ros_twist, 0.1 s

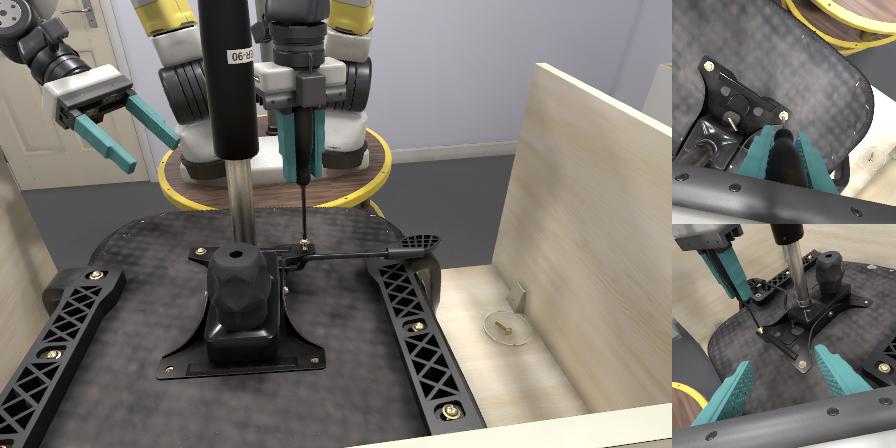R 434 -173 369, 47 68 -57, 82 -57 0, 74. L 495 43 351, 6 -4 -100, -33 94 -5, 27. Camera 1071 21 645, -82 10 -56, 13 99 -2

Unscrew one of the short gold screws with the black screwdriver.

right_twist: {linear: {x: 0.000, y: 0.000, z: 0.000}, angular: {x: 0.00, y: 0.00, z: 0.00}}
right_gripper: {position: 0.074}
left_twist: {linear: {x: 0.010, y: 0.001, z: 0.000}, angular: {x: -0.07, y: 0.06, z: 2.01}}
left_gripper: {position: 0.000}
